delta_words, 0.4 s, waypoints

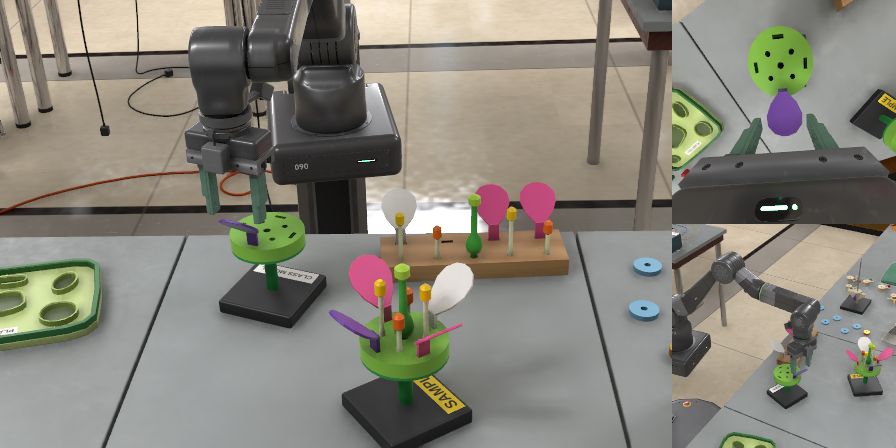R -177 678 1236, -1 100 0, 90 1 -43, 64. Camera 878, -3 50 87, 100 6 0

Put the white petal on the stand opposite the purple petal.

R right 106 up 2 away 94 ccw 11
